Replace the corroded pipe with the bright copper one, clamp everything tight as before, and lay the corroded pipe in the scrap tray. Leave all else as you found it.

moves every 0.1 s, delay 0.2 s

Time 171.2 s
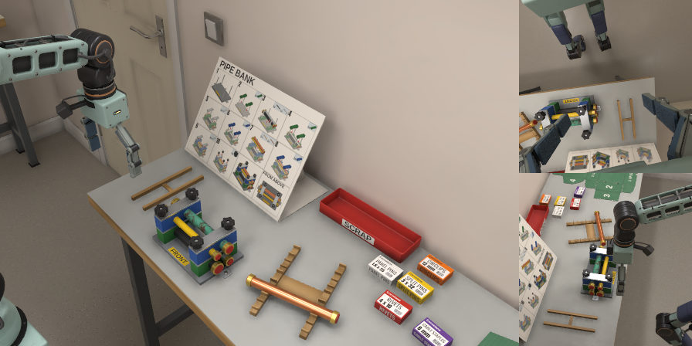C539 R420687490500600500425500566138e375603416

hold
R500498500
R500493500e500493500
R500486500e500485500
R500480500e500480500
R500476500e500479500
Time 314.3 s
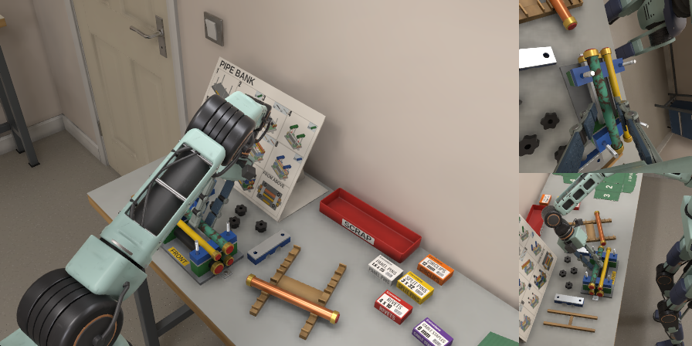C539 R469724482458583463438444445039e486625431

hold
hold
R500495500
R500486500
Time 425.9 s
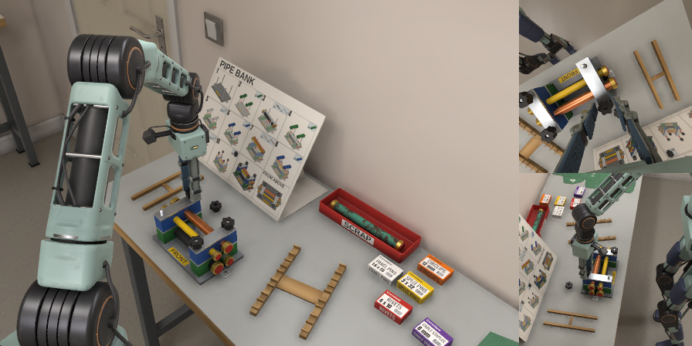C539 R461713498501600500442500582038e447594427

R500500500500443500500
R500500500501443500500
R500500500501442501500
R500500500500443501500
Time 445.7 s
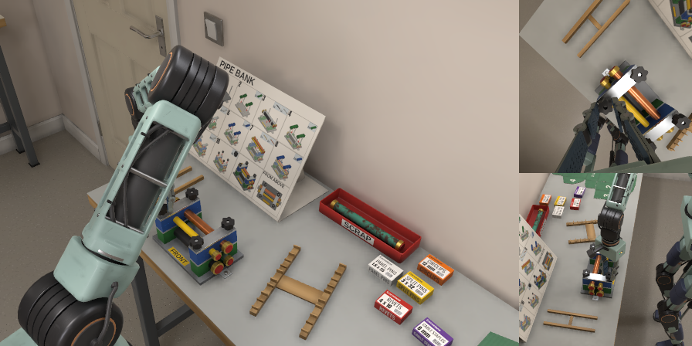C539 R444713483500600500598500521029e476596416

R500502500500504500500
R500502500500524500500
R500502500500546500500
R500502500500556500500
R500502500499559500500
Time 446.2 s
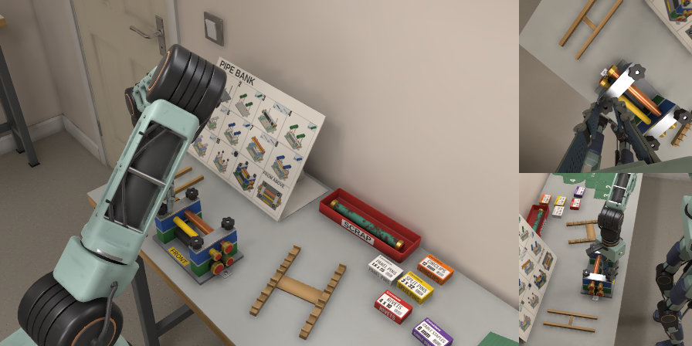C539 R444713483500600500600500506029e475595416

R500502500499559500500
R500502500500559499500
R500502499499559499500
R500502499499558500500
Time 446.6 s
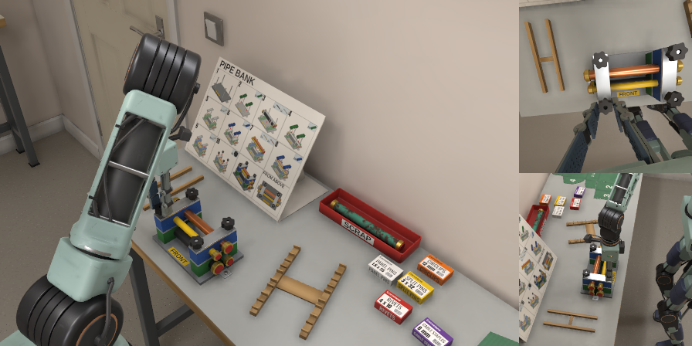C539 R444713483499600500571501429029e467591416

R500502499499558500500
R500502500499559499500
R499502500499558500500
R499502500499558500500
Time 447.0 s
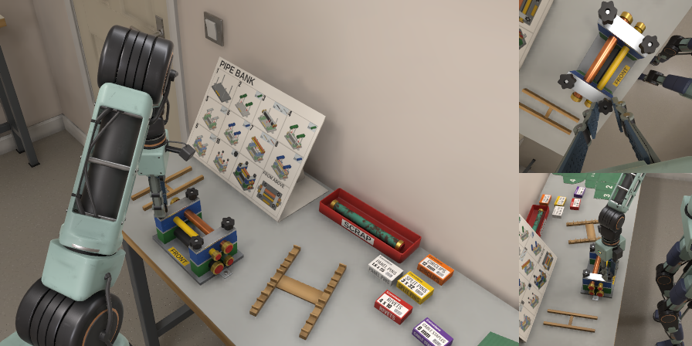C539 R444713483500600501490501400029e458588416

R499502500499559500500
R500502500499558500500
R499502500499559500500
R499502500499559500500
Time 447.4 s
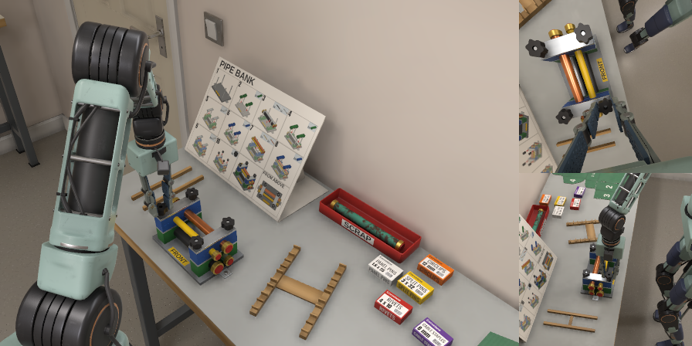C539 R444712483500600501418500443029e450586416

R499502500500559500500
R499502500500558500500
R500502500499558500500
R500502500500559500500
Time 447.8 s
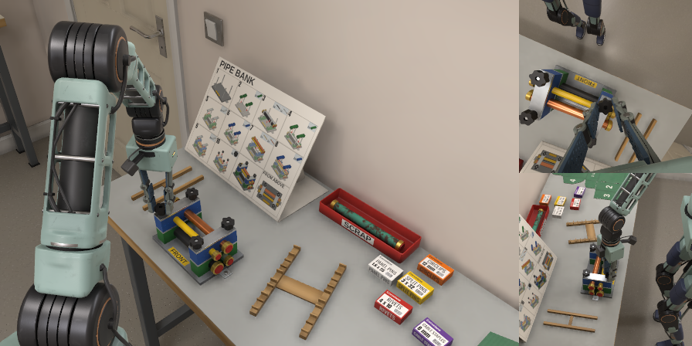C539 R444712483500600500404500528029e443585417

R500502500500558500500
R500502500499558500500
R500502500499559499500
R500502500499559499500
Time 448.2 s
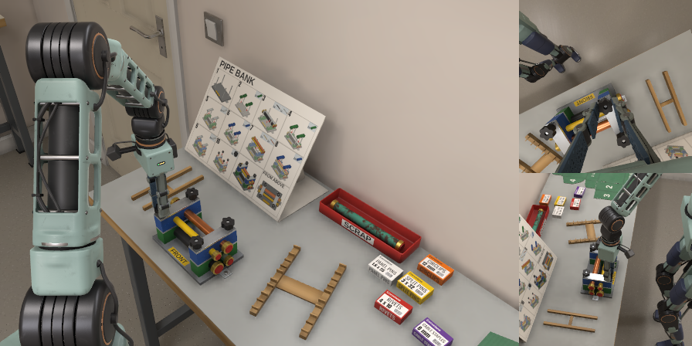C539 R444712483500600500458500591029e436585417

R500502500499558500500
R500502500499558500500
R500501500499558500500
R500501500499559500500
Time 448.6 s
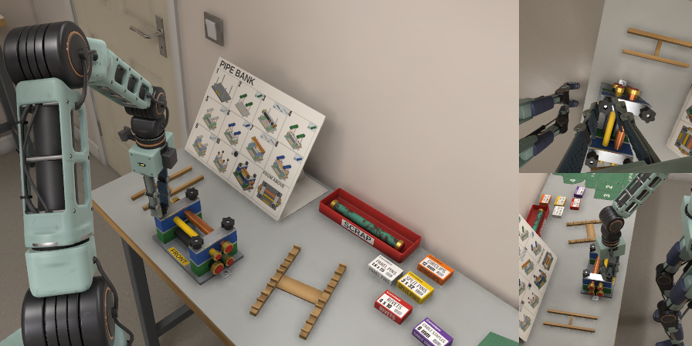C539 R444712483500600501544500590029e428586418

R500501500499559500500
R500501500499555500500
R500501500499534500500
R500501500499512500500
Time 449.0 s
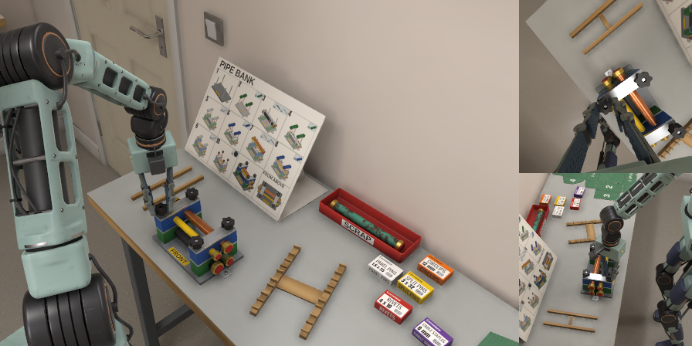C539 R444712483500600501597500524029e421588418

hold
R500501500500500500500
hold
hold
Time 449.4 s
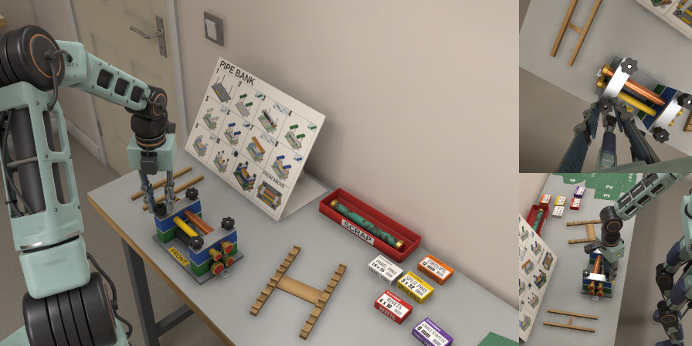C539 R444712483500600500600500494029e418589419

R500501500500498500510
R500501500500492500509
R500501500500473500500
R500500501500454500500
R500499501500445500500
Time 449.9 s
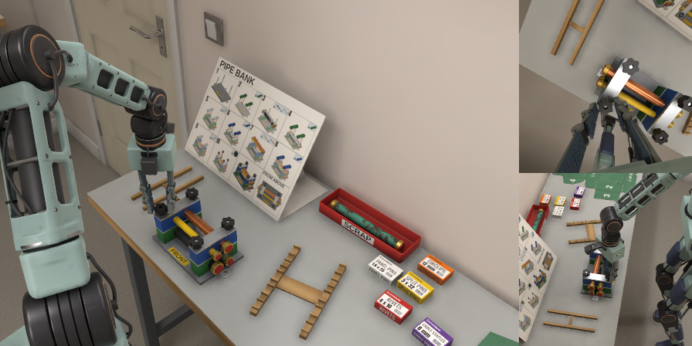C539 R444713483500600500600500499038e418589419

R500499500500443501500
R500500500500443501500
R500500500501443501500
R500500500501443501500
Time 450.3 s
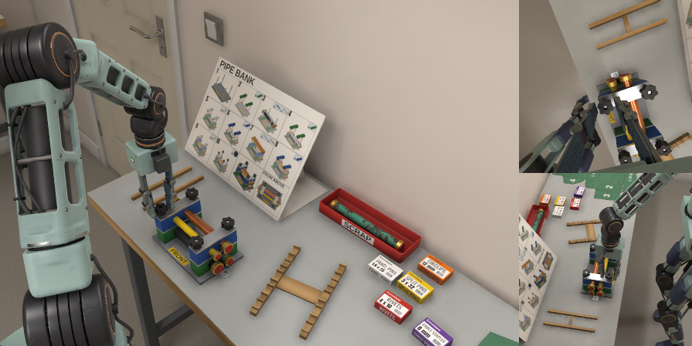C539 R444713483500600500572500569038e425587418

R500500499500443500500
R500500500500443500500
R500500500500443501500
R500500500500443501500
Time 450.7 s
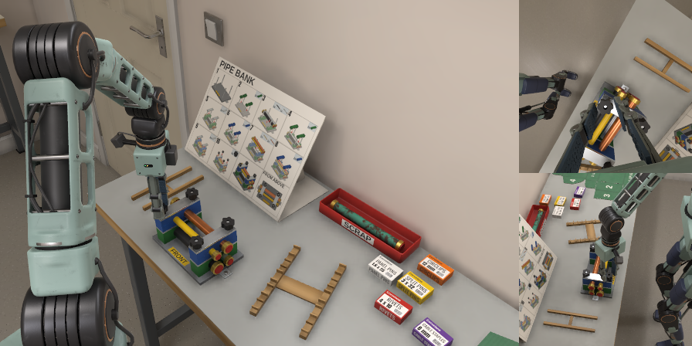C539 R444713483500600500493500600038e433586418

R500500500500443500500
R500500500500444500500
R500500500500443501500
R500500500500443501500
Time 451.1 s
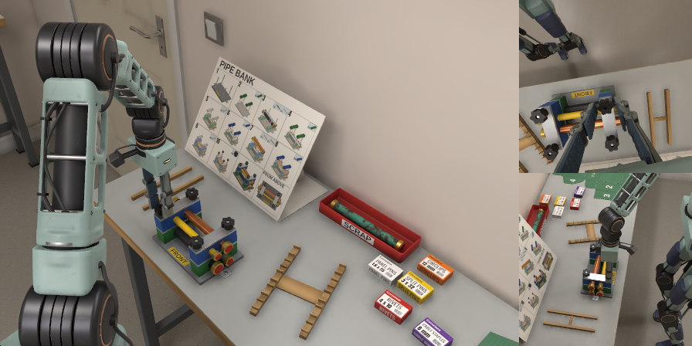C539 R444713483500600500420500559038e440585417

R500500500500442500500
R500500500500443500500
R500501500500443501500
R500501500500443501500
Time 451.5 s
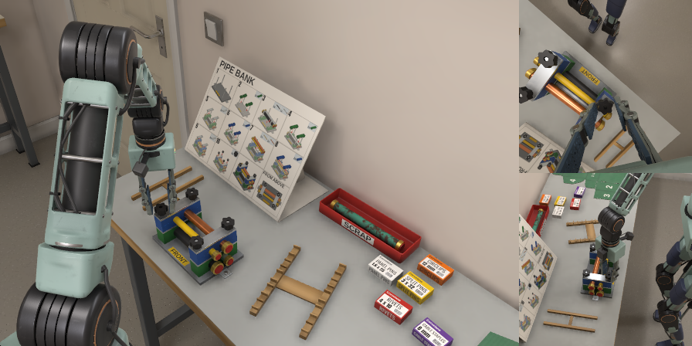C539 R444713483500600500403500476038e448586417

R500500499500443501500
R500500499500442500500
R500500500501443500500
R500500500500444501500
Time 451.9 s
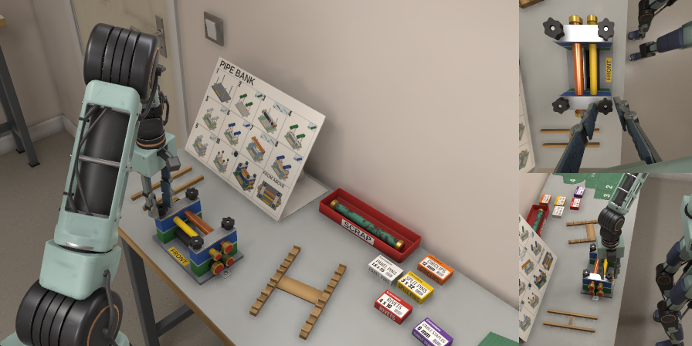C539 R444713483500600500456500410038e456587417

R500500500500443501500
R500500500501443500500
R500500500501442500500
R500500500500443500500
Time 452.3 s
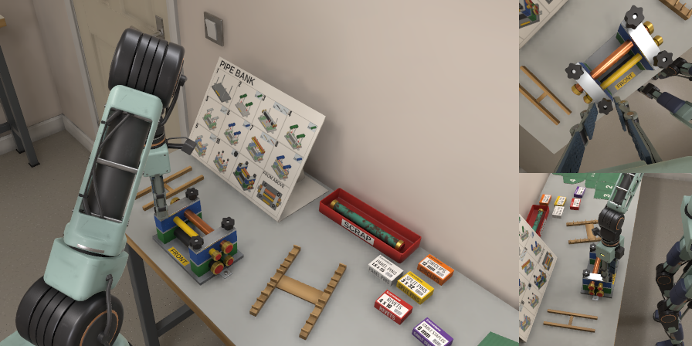C539 R444713483500600500539500408038e464590416

R500501500500444500500
R500500500500443500500
R500500500500446501500
R500500500500467501500
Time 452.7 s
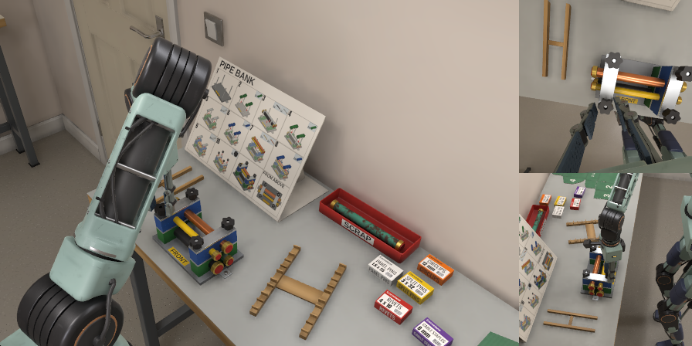C539 R444713483500600500596500471038e472594416

R500500500500489500500
R500500500
R500500500500500500500
hold
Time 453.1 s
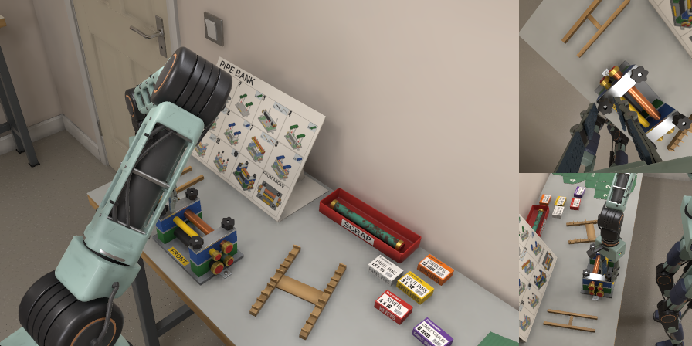C539 R444713483500600500598500521038e477597416

hold
R499500500500502500483
R500500500500508500500
R500500500500527500500
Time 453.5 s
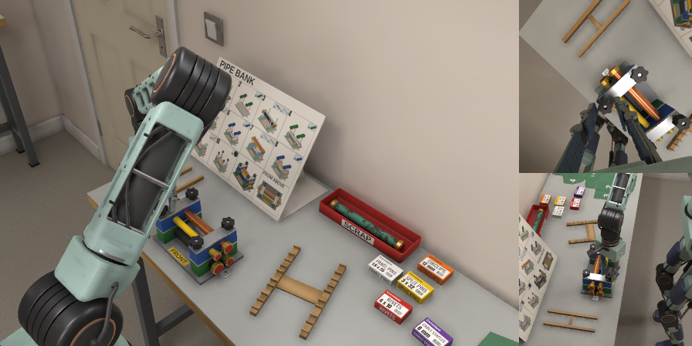C539 R444713483500600500598500522038e477597416

R500501500500547500500
R500501499499556500500
R500501499499556500500
R500501499499557499500
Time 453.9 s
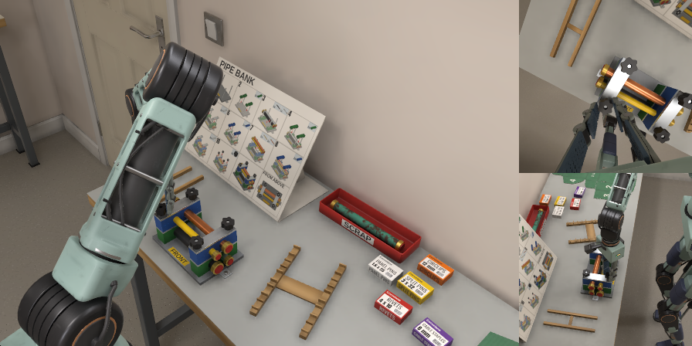C539 R444713483500600500598500482030e473594416

R499501500499558499500
R499501500499557499500
R499501500499557499500
R499501500499557499500
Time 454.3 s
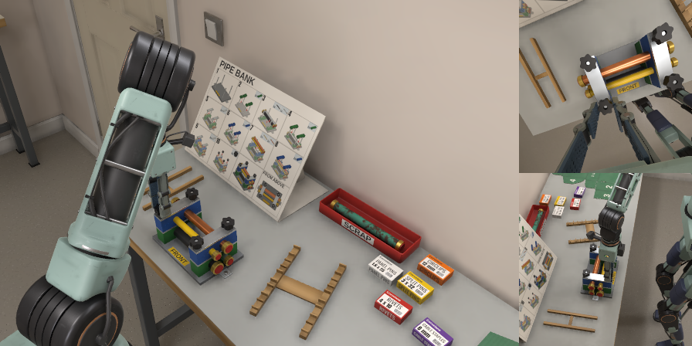C539 R444713483500600500550500413029e465590416

R499501500499557500500
R499501500499556500500
R499501500499557500500
R499501500499557500500
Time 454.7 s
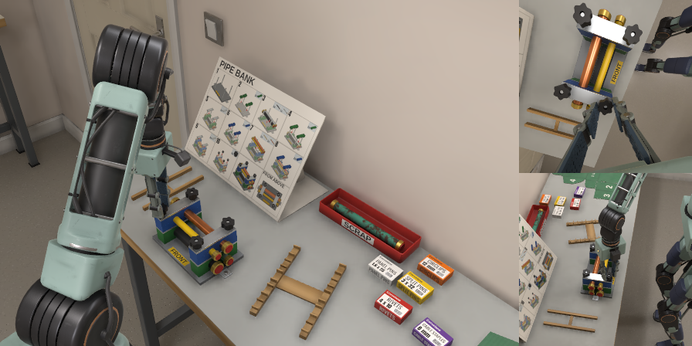C539 R444713483500600501466500406029e457587416

R499501500499557500500
R499501500499557500500
R500501500499557500500
R500501500499557500500
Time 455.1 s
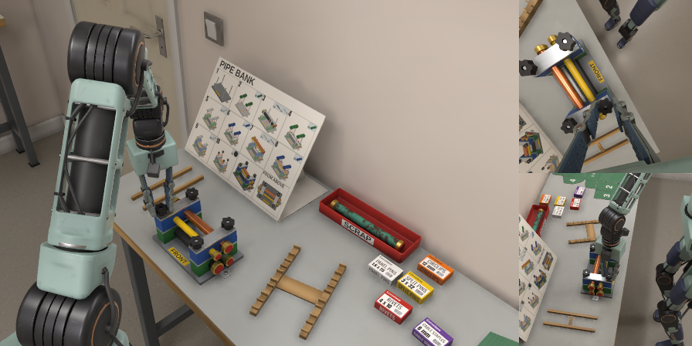C539 R444713483500600501406500465029e449586416

R500501500500557500500
R500500500500557500500
R500500500500557500500
R500500500500557500500
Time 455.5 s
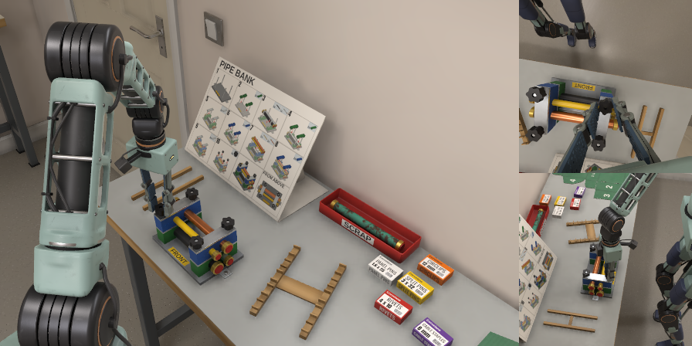C539 R444713483500600500408500539029e441585417

R500500500499557499500
R500500500499557499500
R500500500499557499500
R500500500499556499500
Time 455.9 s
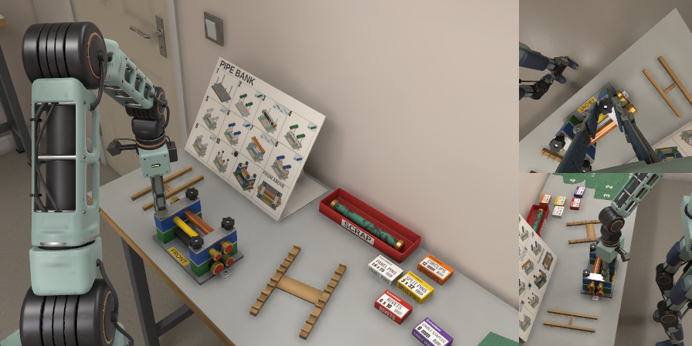C539 R444713483500600500482500598029e434586417

R500500500499557500500
R500500500499557500500
R500500500499557499500
R500500500499558499500
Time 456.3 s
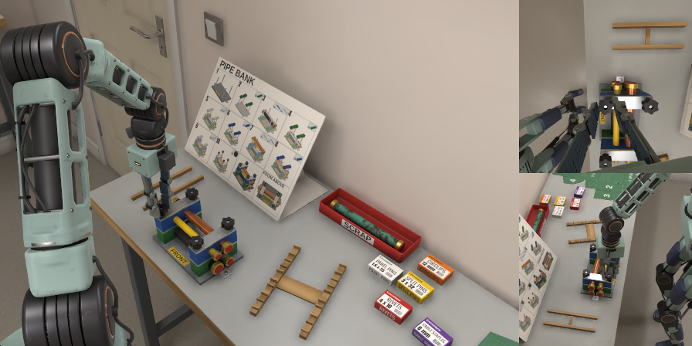C539 R444713483500600500563500577029e427587418

R500500500500553500500
R500500500500533500500
R500500500500511500500
hold
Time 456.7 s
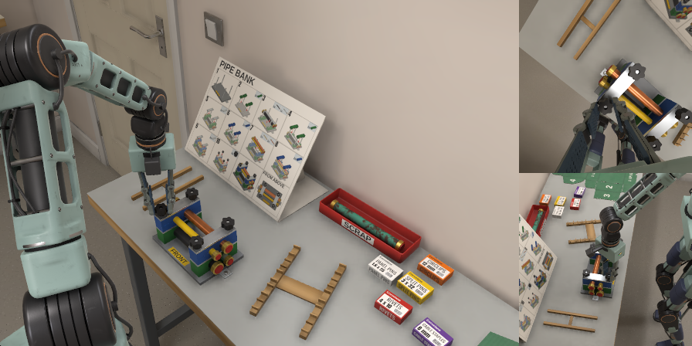C539 R444713483500600500599500513029e419589419

hold
R500500500500498500510
R500500500500492500508
R500500500500473500500
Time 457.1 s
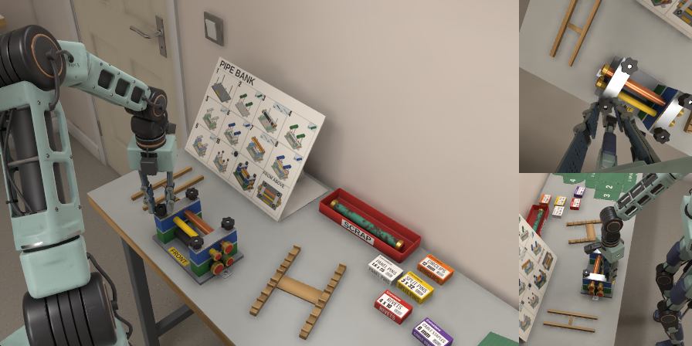C539 R444713483500600500600500493029e418589419

R500500500500453500500
R500500500500445500500
R500500500500443500500
R500500500500442501500
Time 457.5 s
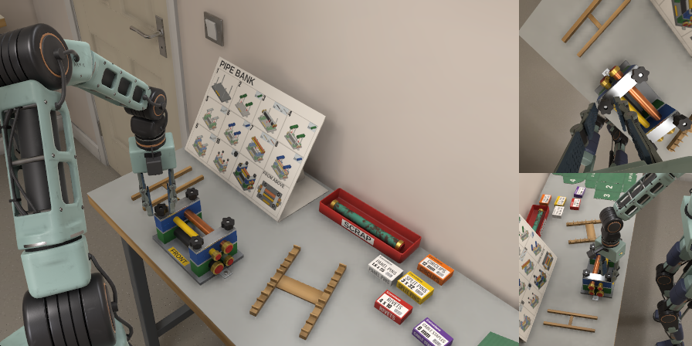C539 R444713483500600500595500532038e422588419

R500500500500442501500
R501500500500443501500
R500500499500444501500
R500500500501443501500
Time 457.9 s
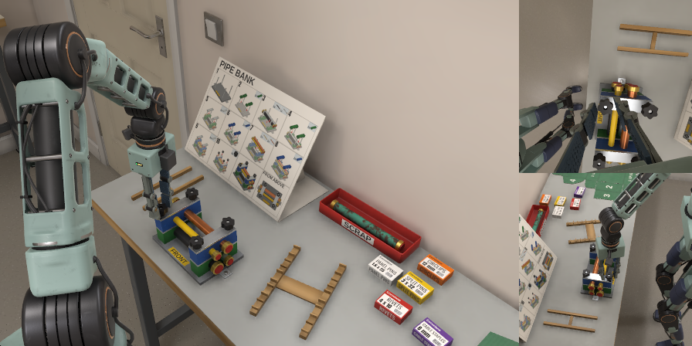C539 R444713483500600500536500593038e430586418

R500500500501442500500
R500500500500442500500
R500500500500443500500
R500500500500443501500
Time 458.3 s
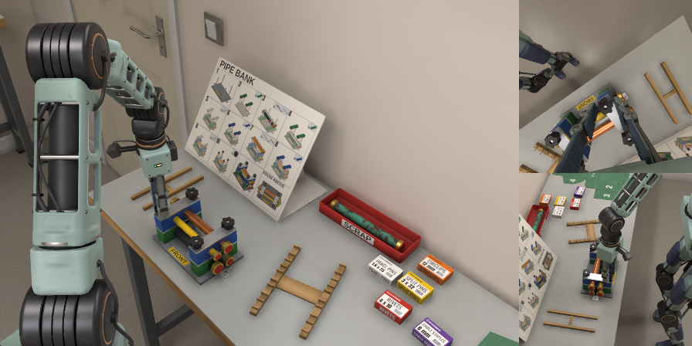C539 R444713483500600500452500588038e437585417

R500500499500444501500
R500500500500443500500
R500500500500442500500
R500500500500443500500
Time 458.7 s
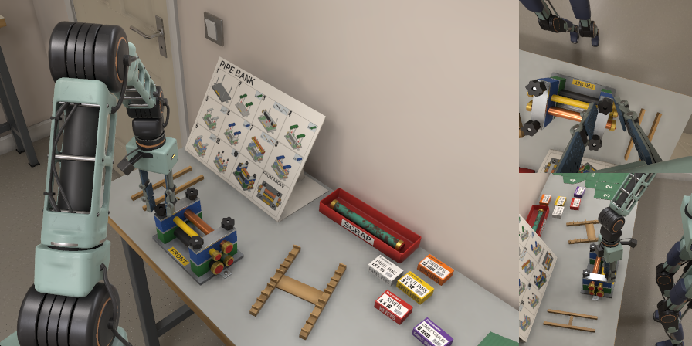C539 R444713483500600500402500520038e445586417

R500500500500444501500
R500501500500444501500
R500501500500444500500
R500500500500443500500
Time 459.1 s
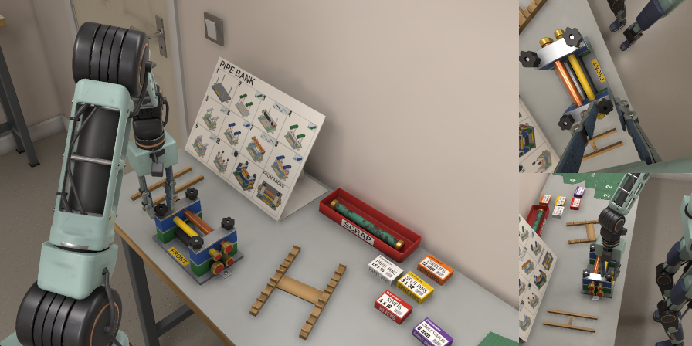C539 R444713483500600500422500437038e452587417

R500500500500442500500
R501500500500443501500
R500500500500443501500
R500500500501443501500
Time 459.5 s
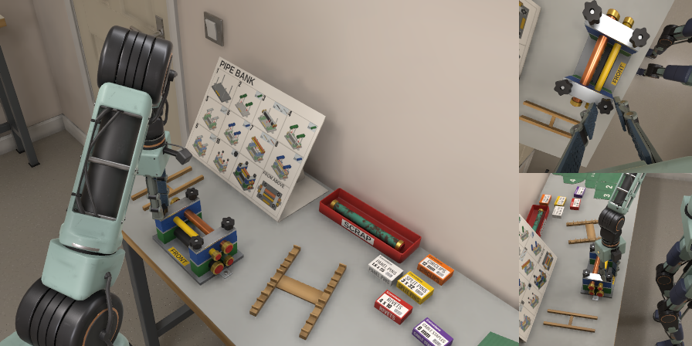C539 R444713483500600500497500400038e460589417

R500500500501443500500
R500500499500443500500
R500500500500442500500
R500500500500442500500
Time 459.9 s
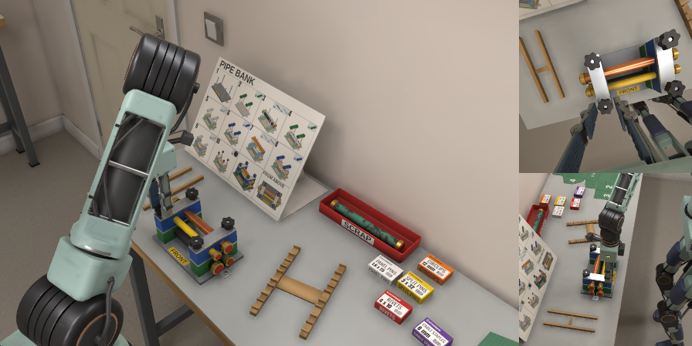C539 R444713483500600500566500425038e468592416

R500500500500447500500
R500500500500467501500
R500501500500489501500
hold
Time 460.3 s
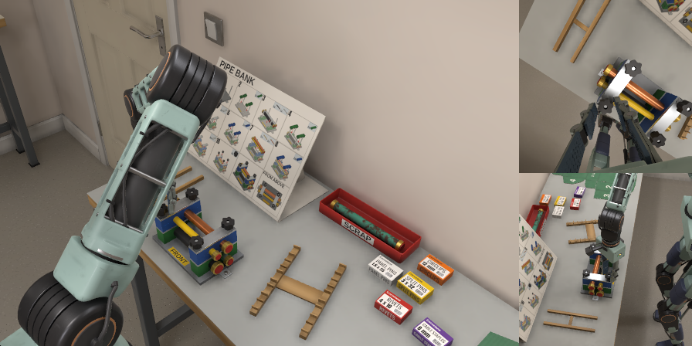C539 R444713483500600500600500503038e477597416

hold
R500500500500503500483
R500500500500508500500
R500500500500527500500
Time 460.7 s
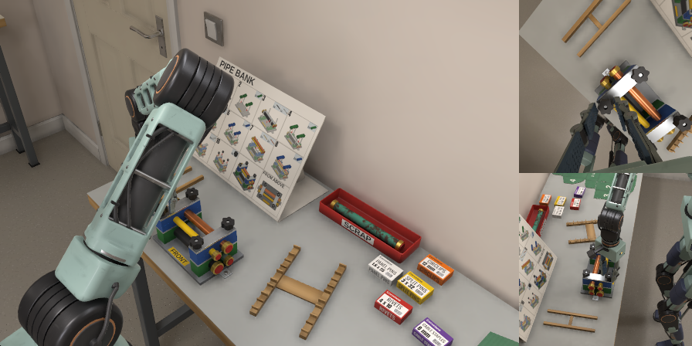C539 R444714483500600500597500522038e478598416

R500500500500547500500
R500500500500555499500
R500500500499557499500
R500500500499558500500
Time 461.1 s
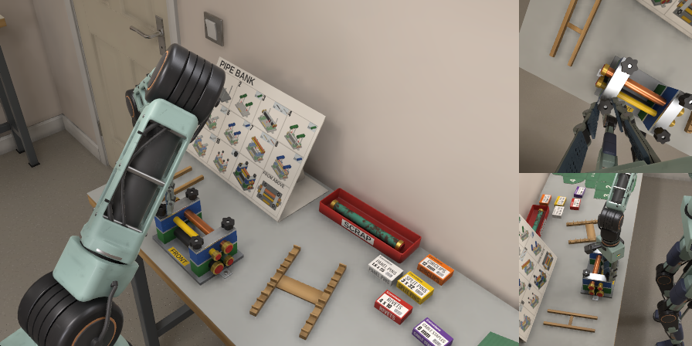C539 R444714483499600500598501483029e474595416

R500500500499558499500
R500500500499557499500
R500500500499558499500
R500500500499557499500
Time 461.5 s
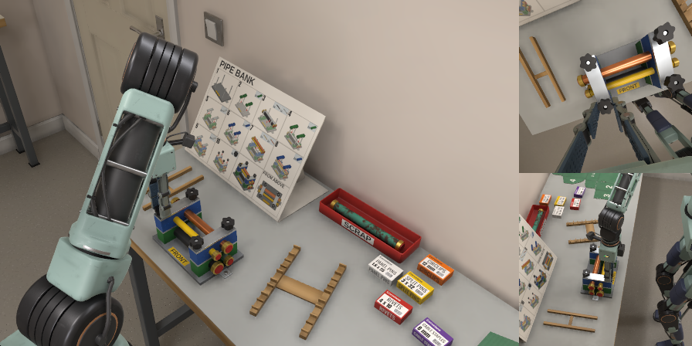C539 R444714483499600500560501420029e466591416

R500500500499557499500
R500500500499557500500
R500500500499556500500
R500500500499557500500
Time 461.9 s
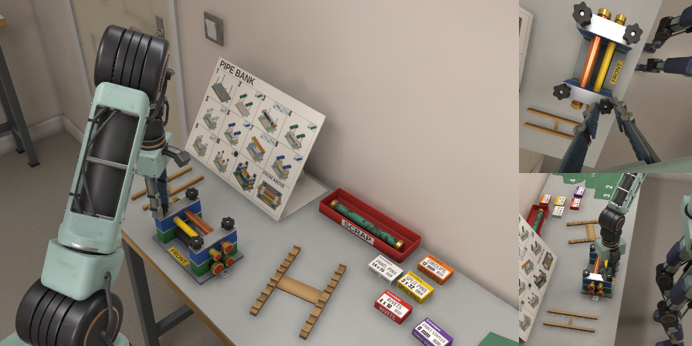C539 R444713483500600500466500406029e457588416

R500500500499558500500
R500500500500557500500
R500500500500557500500
R500500500499557500500
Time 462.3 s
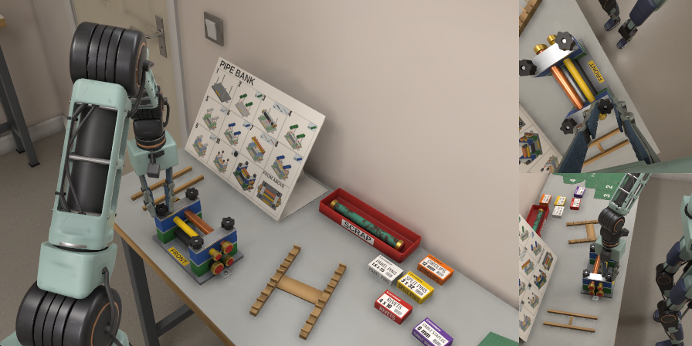C539 R444713483500600500406500465029e449586417

R500500500499557500500
R500500500500556499500
R500500500500557499500
R500500500499557499500
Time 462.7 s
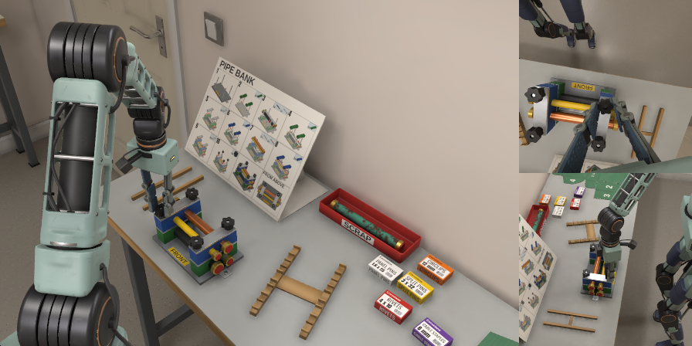C539 R444713483499600500413499549029e442586417

R500500500499557499500
R500500500499558499500
R500500500499557499500
R500500500499557500500
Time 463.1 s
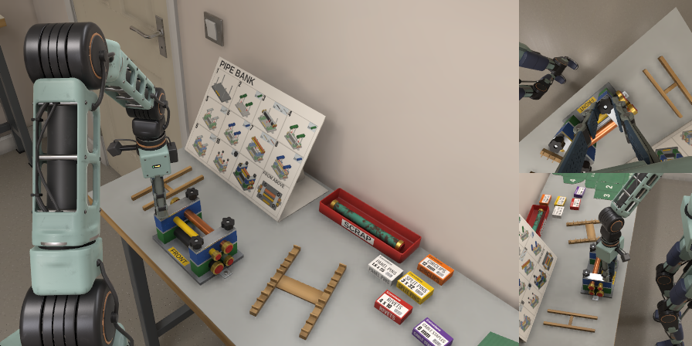C539 R444713483500600500471500596029e435586418

R500500500499557500500
R500500500499558500500
R500500500499557499500
R500500500499557499500
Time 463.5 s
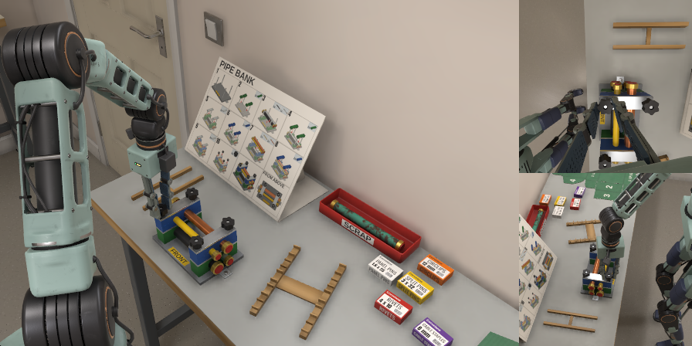C539 R444713483500600500554500584029e427587418

R500500500500553499500
R500500500500534499500
hold
hold
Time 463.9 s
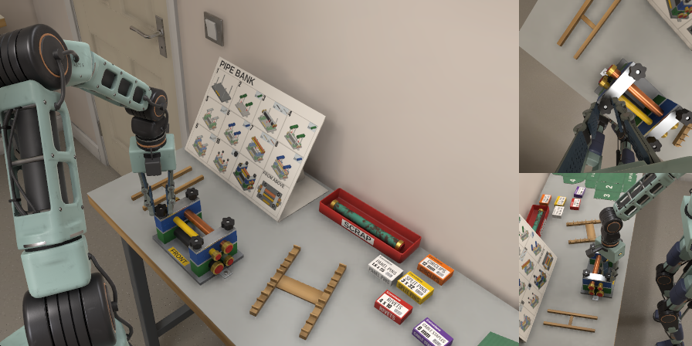C539 R444713483500600500600500504029e420589419

hold
R500499500500498499510
R500499500500493500509
R500500500500473500500
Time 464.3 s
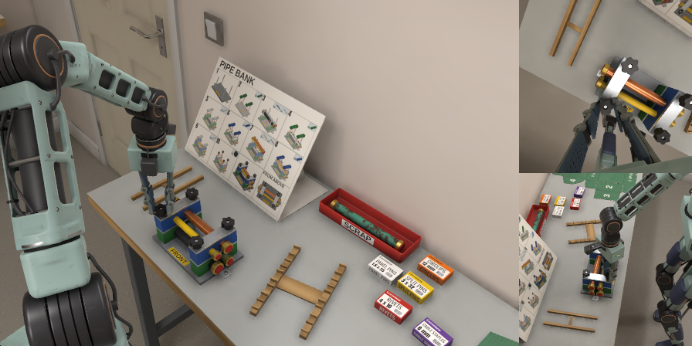C539 R444713483500600500600500494029e419589419

R500501500500454500500
R500500500500445500500
R500500500500444500500
R500500500501443500500
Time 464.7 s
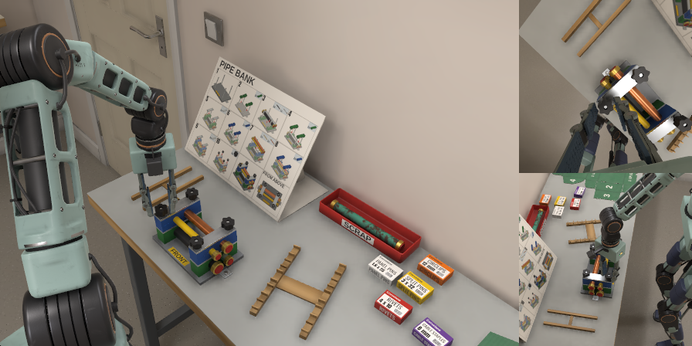C539 R444714483500600500595500532038e422588419

R500500500501444501500
R500499500500444501500
R500500500500444500500
R500500500500444500500
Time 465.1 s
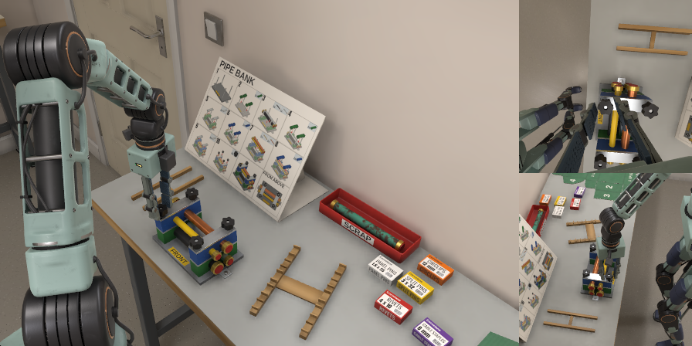C539 R444713483500600500547500588038e430586418

R500500499500443501500
R500500500500443501500
R500500500500444500500
R500500500500444500500
